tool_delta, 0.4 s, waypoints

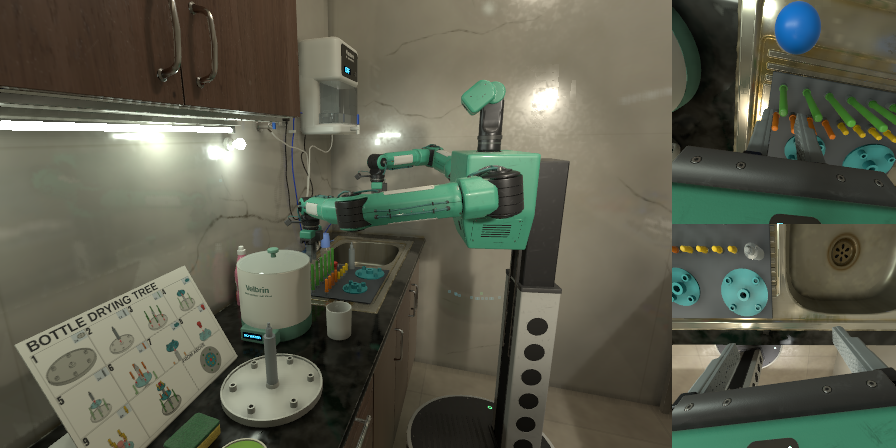R 184 318 1640, 0 100 0, 16 0 99, 110. L -103 459 1350, 0 100 0, 34 0 94, 26. Base. Camera 609, 0 23 97, 100 2 0

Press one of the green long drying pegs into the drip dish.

R500500500500500500500 L499499555500500500500 B500500500
